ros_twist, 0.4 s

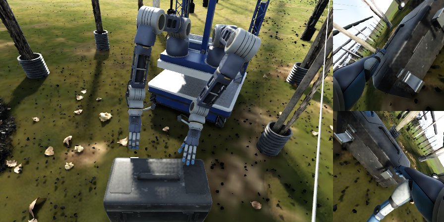R 775 -54 180, 0 0 -100, 88 48 0, 81, tips 13 -31 89, 18 110 90, 3 110 91, -11 111 88. L 734 191 170, 25 6 -97, -94 -23 -26, 25, tips 46 -87 63, 22 -121 80, 3 -129 86, -15 -122 82. Camera 1294 330 848, -72 -33 -61, -46 89 6

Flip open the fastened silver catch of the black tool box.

right_twist: {linear: {x: 0.017, y: 0.017, z: -0.037}, angular: {x: 0.00, y: 0.00, z: 0.00}}
right_gripper: {position: 0.081}
right_thumb: {thumb_x: 0.000, thumb_y: 0.000, thumb_z: 0.000}
right_index: {index_x: 0.000, index_y: 0.000, index_z: 0.000}
right_middle: {middle_x: 0.000, middle_y: 0.000, middle_z: 0.000}
right_ring: {ring_x: 0.000, ring_y: 0.000, ring_z: 0.000}
left_twist: {linear: {x: -0.001, y: 0.001, z: -0.003}, angular: {x: 0.00, y: 0.00, z: 0.00}}
left_gripper: {position: 0.025}
left_thumb: {thumb_x: 0.000, thumb_y: 0.000, thumb_z: 0.000}
left_index: {index_x: 0.000, index_y: 0.004, index_z: 0.003}
left_middle: {middle_x: 0.000, middle_y: 0.000, middle_z: 0.000}
left_ring: {ring_x: 0.000, ring_y: 0.000, ring_z: 0.000}
